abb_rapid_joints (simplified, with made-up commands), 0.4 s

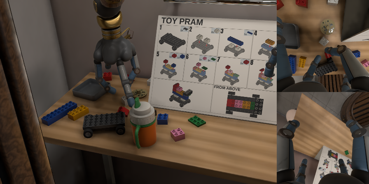R joints 70 38 -90 97 38 -95 -66, 603 -336 220, 0 0 -100, 0 100 0, 195, tips 0 -110 179, 109 0 179, 0 109 179, -109 0 179. L joints -47 60 128 86 -56 -56 85, 555 253 74, 0 0 -100, 83 -56 0, 24, tips 0 22 179, 146 0 157, 0 -22 179, -142 0 161. Torso joints 627. Base. Camera -314 -594 716, 66 58 -48, 62 -78 -10
T_ROB_R: MoveAbsJ [70.1,37.5,-90.4,97.0,37.7,-95.2,-65.5], v10, fine, tool0;
T_ROB_R: g_MoveTo 195.4;
T_ROB_R: Set_thumb [0.0,-109.6,178.9];
T_ROB_R: Set_index [109.4,0.0,179.0];
T_ROB_R: Set_middle [0.0,109.4,179.0];
T_ROB_R: Set_ring [-109.4,0.0,179.0];
T_ROB_L: MoveAbsJ [-47.0,60.3,128.1,86.3,-55.7,-55.7,85.3], v10, fine, tool0;
T_ROB_L: g_MoveTo 24.4;
T_ROB_L: Set_thumb [0.0,22.2,178.8];
T_ROB_L: Set_index [145.7,0.0,157.4];
T_ROB_L: Set_middle [0.2,-21.7,178.5];
T_ROB_L: Set_ring [-142.4,0.0,160.8];
Set_torso [627.2];
Set_base [0.0,0.0,0.0];

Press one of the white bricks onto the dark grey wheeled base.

T_ROB_L: MoveAbsJ [-43.4,60.1,126.7,80.4,-59.5,-53.8,94.1], v80, fine, tool0;
T_ROB_L: g_MoveTo 63.4;
T_ROB_L: Set_thumb [0.0,41.5,178.8];
T_ROB_L: Set_index [146.1,0.0,157.1];
T_ROB_L: Set_middle [0.2,-41.7,178.5];
T_ROB_L: Set_ring [-147.2,0.0,156.2];
